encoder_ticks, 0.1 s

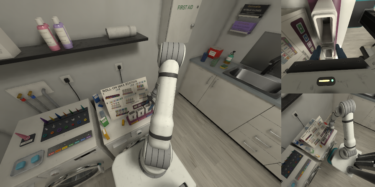R joints 38 36 119 28 45 26, 418 -185 105, -1 43 -90, -100 -4 -1, 50. Torso joints 604. Base. Camera -5 113 787, 62 -32 -71, -46 -89 0
2480,2455,3403,2367,2564,2348,50,604,0,0,2048

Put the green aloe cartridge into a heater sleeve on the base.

2480,2437,3406,2360,2577,2359,50,604,0,0,2048
